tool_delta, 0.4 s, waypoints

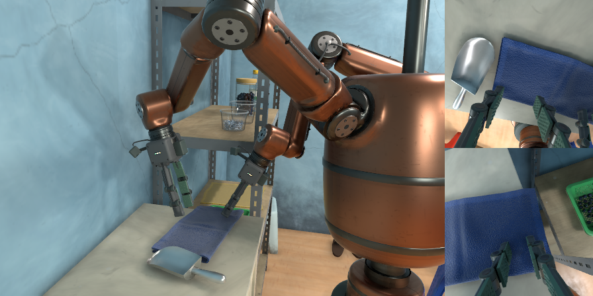R 39 459 1048, -44 89 12, 27 0 96, 29. L -90 374 873, 30 95 -9, 28 0 96, 54. Camera 1296, 1 24 97, 100 -4 0

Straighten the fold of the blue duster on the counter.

R524499458500500500525 L500500500
